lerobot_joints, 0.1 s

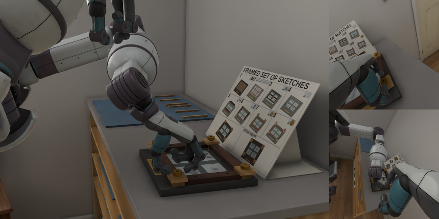R joints 140 98 -44 120 132 -103 -4, 342 -444 384, 0 0 -100, 71 71 0, 16, tips 24 32 133, 26 84 135, 8 55 93. L joints 145 -7 -99 109 67 -84 110, 528 -336 49, 1 -2 -100, -99 17 -1, 16, tips 24 -32 133, 25 -84 135, 9 -54 92. Torso joints 282. Base. Camera 167 -1109 427, 38 90 -24, 92 -39 0
{"right_j1.pos": 139.7, "right_j2.pos": 98.1, "right_j3.pos": -43.8, "right_j4.pos": 119.8, "right_j5.pos": 132.0, "right_j6.pos": -103.0, "right_j7.pos": -3.7, "right_grip.pos": 14, "right_thumb_x.pos": 24.1, "right_thumb_y.pos": 32.4, "right_thumb_z.pos": 132.8, "right_index_x.pos": 25.6, "right_index_y.pos": 83.5, "right_index_z.pos": 134.7, "right_middle_x.pos": 8.5, "right_middle_y.pos": 54.6, "right_middle_z.pos": 92.8, "left_j1.pos": 144.6, "left_j2.pos": -7.2, "left_j3.pos": -98.9, "left_j4.pos": 108.6, "left_j5.pos": 67.3, "left_j6.pos": -84.2, "left_j7.pos": 110.3, "left_grip.pos": 14, "left_thumb_x.pos": 24.3, "left_thumb_y.pos": -32.3, "left_thumb_z.pos": 133.3, "left_index_x.pos": 25.5, "left_index_y.pos": -83.9, "left_index_z.pos": 134.9, "left_middle_x.pos": 8.9, "left_middle_y.pos": -53.9, "left_middle_z.pos": 92.4, "t1.pos": 281.5, "forward.pos": 0.0, "left.pos": 0.0, "turn_left.pos": 0.0}

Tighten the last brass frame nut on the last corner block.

{"right_j1.pos": 140.1, "right_j2.pos": 97.3, "right_j3.pos": -42.8, "right_j4.pos": 119.2, "right_j5.pos": 132.3, "right_j6.pos": -103.9, "right_j7.pos": -2.9, "right_grip.pos": 14, "right_thumb_x.pos": 24.1, "right_thumb_y.pos": 32.2, "right_thumb_z.pos": 132.8, "right_index_x.pos": 25.6, "right_index_y.pos": 83.6, "right_index_z.pos": 134.6, "right_middle_x.pos": 8.5, "right_middle_y.pos": 54.6, "right_middle_z.pos": 92.8, "left_j1.pos": 141.3, "left_j2.pos": -12.3, "left_j3.pos": -95.4, "left_j4.pos": 103.4, "left_j5.pos": 71.2, "left_j6.pos": -100.7, "left_j7.pos": 124.7, "left_grip.pos": 10, "left_thumb_x.pos": 24.3, "left_thumb_y.pos": -36.3, "left_thumb_z.pos": 133.3, "left_index_x.pos": 26.5, "left_index_y.pos": -78.9, "left_index_z.pos": 134.9, "left_middle_x.pos": 8.9, "left_middle_y.pos": -53.9, "left_middle_z.pos": 92.5, "t1.pos": 274.7, "forward.pos": -0.1, "left.pos": -0.1, "turn_left.pos": 0.0}
